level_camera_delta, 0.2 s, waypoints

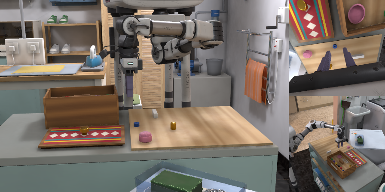R -56 264 1182, 0 100 0, -14 0 99, 36. Base. Camera 390, 0 23 97, 100 2 0

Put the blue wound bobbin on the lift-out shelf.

R520540489500500500500 B500500500
